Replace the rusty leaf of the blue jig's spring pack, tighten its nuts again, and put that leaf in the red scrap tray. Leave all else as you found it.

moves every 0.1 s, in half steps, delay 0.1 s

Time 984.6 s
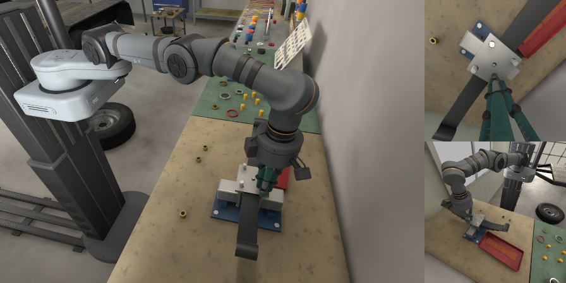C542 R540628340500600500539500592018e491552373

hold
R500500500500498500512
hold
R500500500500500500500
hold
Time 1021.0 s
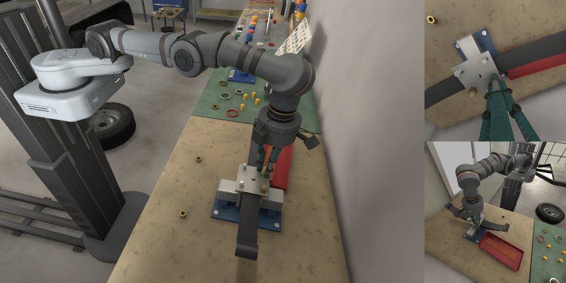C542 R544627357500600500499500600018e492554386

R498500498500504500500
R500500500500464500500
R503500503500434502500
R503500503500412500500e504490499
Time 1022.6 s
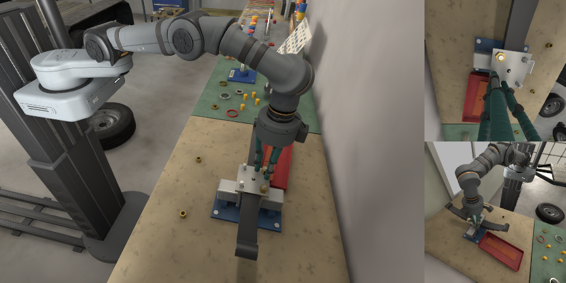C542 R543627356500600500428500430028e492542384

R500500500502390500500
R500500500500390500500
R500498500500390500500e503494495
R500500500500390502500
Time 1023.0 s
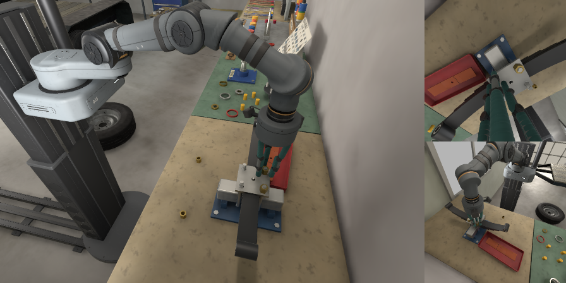C542 R544627356500600500513500401028e492538382

R500500500500390502500
R500500500502390500500
R500500498502390500500
R500500500502392500500
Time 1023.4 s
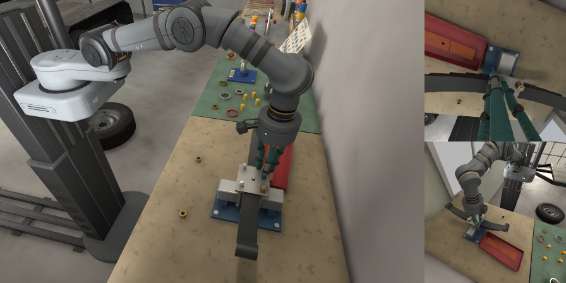C542 R544627356500600500577500436028e492536381

R500500502502394500500
R500500500500404500500
R500500498500422500480
R500500500500452500500
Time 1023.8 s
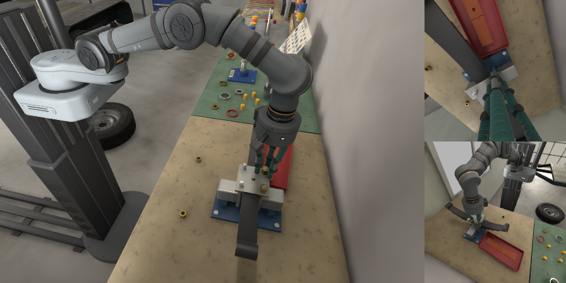C542 R543627356500600500600500509028e492534379

R500500500500480500500
hold
hold
hold
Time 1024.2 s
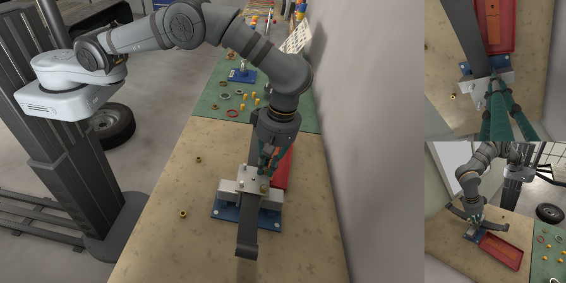C542 R544627357500600500595500531019e492534378

R498500498500500500500
hold
hold
R498500498500532500500
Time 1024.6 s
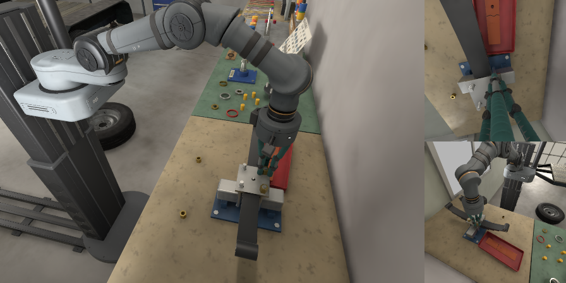C542 R544627357501600500595500531018e492534378

R498500498500568500500
R498500498500590500500
R498500498500604500500e503510512
R498500498500610500500
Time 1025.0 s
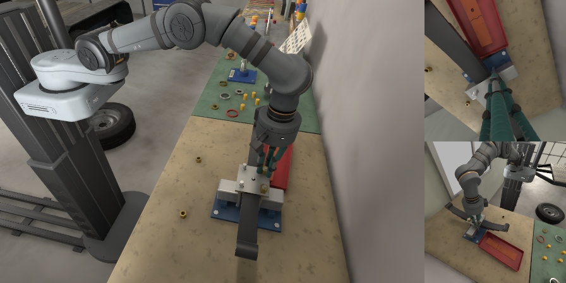C542 R544627357501600500599499490018e492534379

R498500498498612500500
R498500498498612500500
R498500498500612500500
R498500498498610500500
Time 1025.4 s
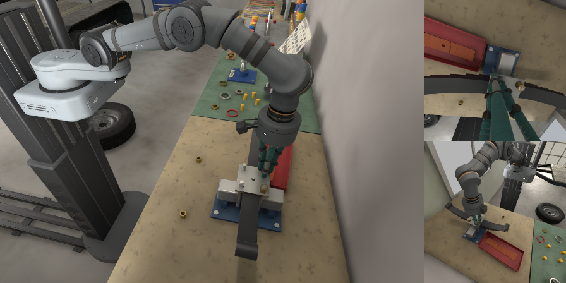C542 R544627357500600500559500419018e492537381

R498500498498610502500e500520510
R498500498500610500500
R498500498500610500500
R498500498498610500500
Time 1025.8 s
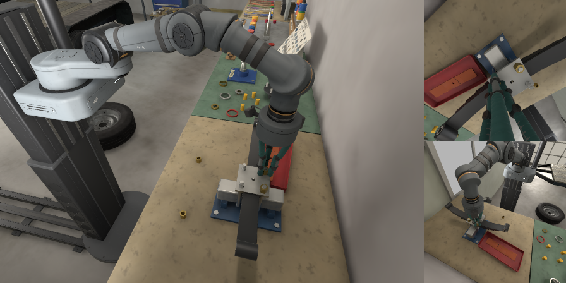C542 R544627357500600500479500402018e492540383

R498500498498610500500
R498500498498610500500e500520508
R498500498498610500500
R498500498498610500500
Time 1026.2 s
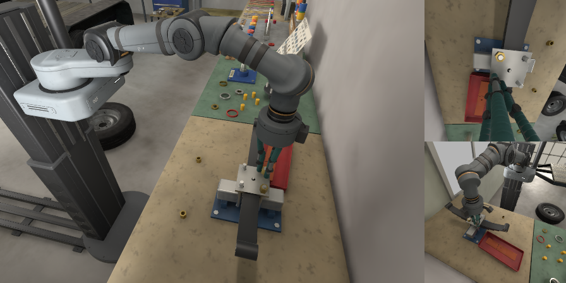C542 R544627357500600500414500450018e492543384

R498500498498608500500
R498498498498596502500e501522504
R498498498498582502500
R498498498498570500500
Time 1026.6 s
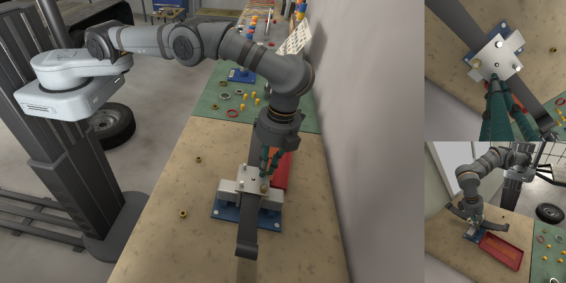C542 R544628357500600500406500533018e492548385

R498498498498564500500
R498498498498562500500
R498498498498562500500
R498498498498562500500
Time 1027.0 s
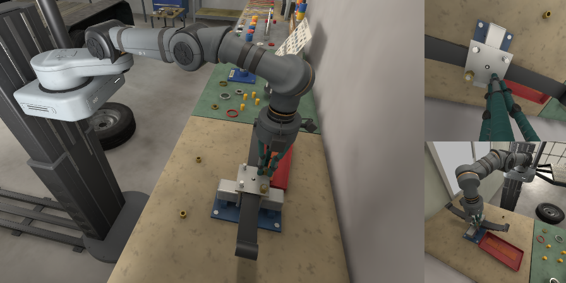C542 R544628357500600500432500574018e492551386

R498498498498558500500
R498498498498544500500
R498498498500530500500
R498498498500524500500e503512497
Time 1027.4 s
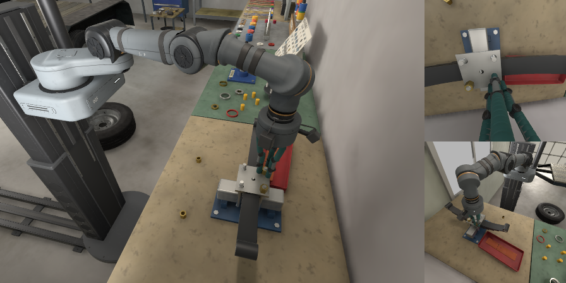C542 R544628357501600500461500592018e492552386

R498498498500522502500
R498498498500522500500
R498498498500522500500
R498498498500522500500
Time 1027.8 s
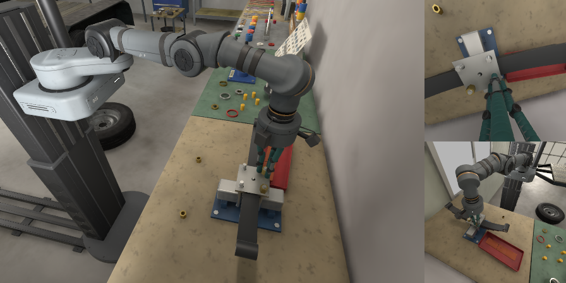C542 R544628357501600500477500597018e492554386

R498498498500520500500
R498498498500522500500
R498498498500522500500
R498498498500522502500
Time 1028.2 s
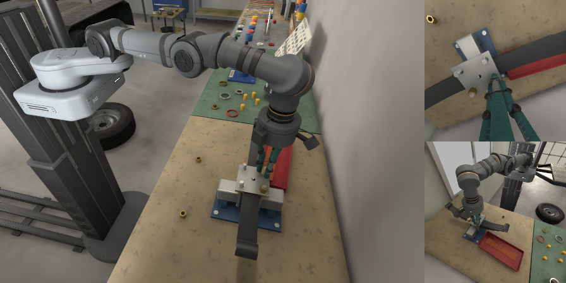C542 R544628357501600500492500600018e492554386

R498498498500522502500
R498498498498522500500
R500500500500500500500
hold
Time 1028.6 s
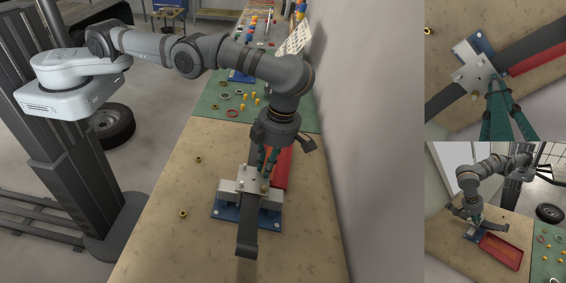C542 R544628357500600500507500600018e492555386

hold
hold
hold
R500500500500498500512
hold
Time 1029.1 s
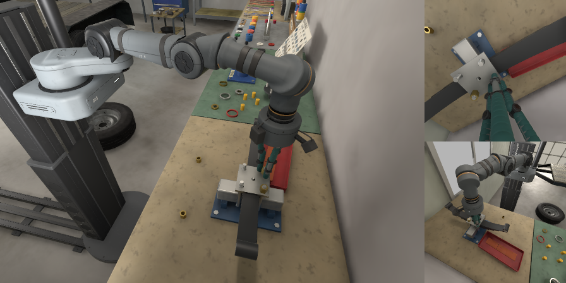C542 R544628357500600500504500600018e492555386

hold
hold
hold
R500488500
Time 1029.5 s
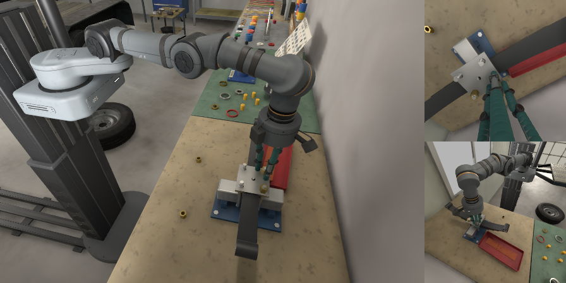C542 R544628356500600500503500600030e492555386

R500470500500498500500
R495458503500484500500
R488456511500464500504
R478466521500438500500
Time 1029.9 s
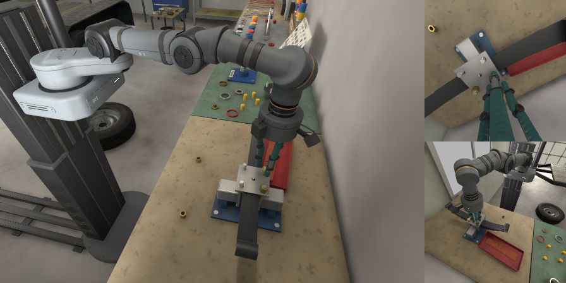C542 R543622357500600500498500600030e492551386

R464482531500414500500
R457494536500400502500
R455496537500396502500e468470540
R457500535500396502500
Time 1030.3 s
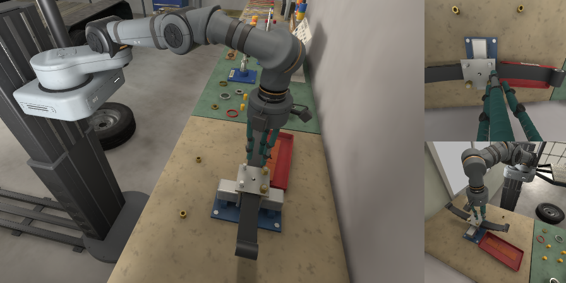C542 R536617363501600500442500581034e486542394

R457502535500394502500
R457504536500394502500
R459508536502396502500
R460518534502396502500
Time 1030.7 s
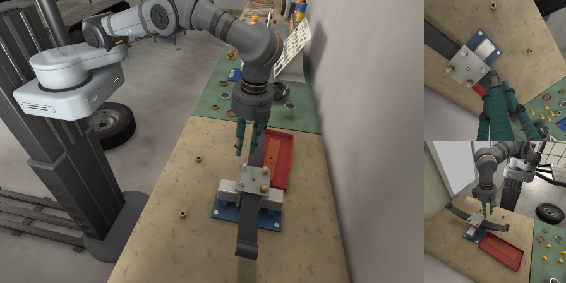C542 R527618371500600500401500514034e478535402

R462526529500396502500e471490527
R465532528500396502500e477496524
R467534528500396502500e480498521
R469536526500396500500
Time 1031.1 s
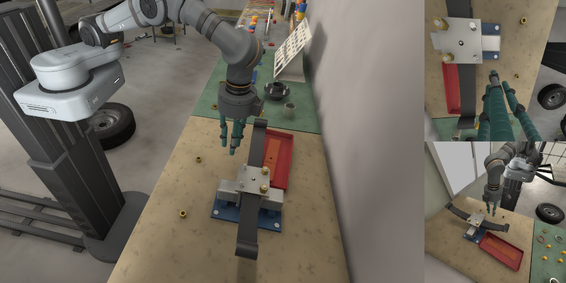C542 R519623378500600500420500440034e471531408

R467538526502394502500
R467536526502396502500
R469536526500396500500
R467536528500396500500e479504517
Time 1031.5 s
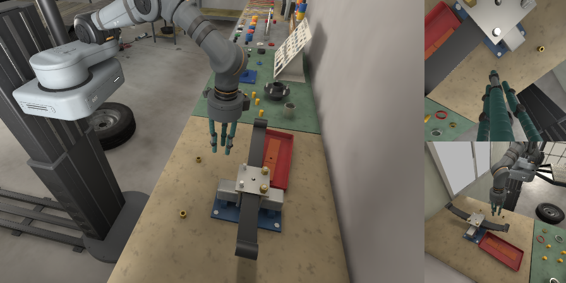C542 R511632384500600500497500400034e466530412

R467534528500396500500
R467536528500394502500
R469536526500394502500
R469536526502396502500
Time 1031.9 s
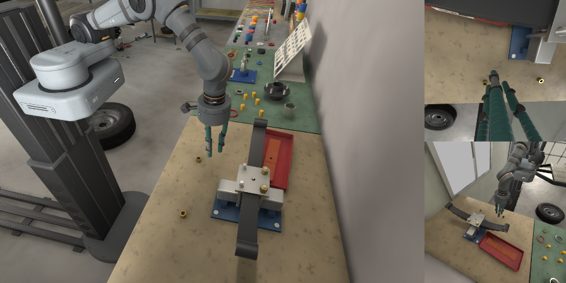C542 R504640390500600499570499429034e463530415

R467536528502396500500e484506510
R465538528500400500500e483512514
R464540531500408500500
R467536528500434502500
